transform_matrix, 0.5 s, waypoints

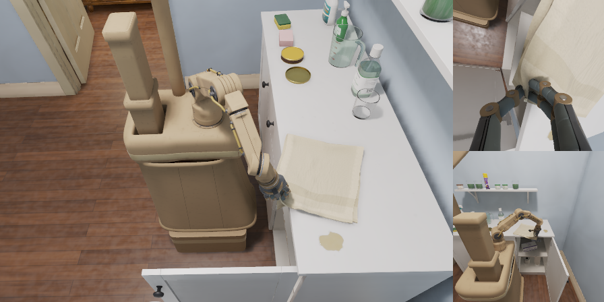R 292 -318 885, 35 12 -93, 89 26 36, 2, tips 0 -11 123, 10 7 125, -10 4 124. Camera 156 -805 1749, -3 61 -79, 100 -1 -4
matrix: -0.287 0.893 0.345 0.292 0.958 0.263 0.117 -0.318 0.014 0.364 -0.931 0.885; gripper: 0.002; thumb: 0.000 -0.011 0.123; index: 0.010 0.007 0.125; middle: -0.010 0.004 0.124

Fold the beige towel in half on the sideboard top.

matrix: -0.386 0.879 0.280 0.287 0.922 0.362 0.135 -0.329 0.017 0.311 -0.950 0.881; gripper: 0.000; thumb: 0.000 0.004 0.117; index: 0.010 -0.006 0.119; middle: -0.010 -0.006 0.119
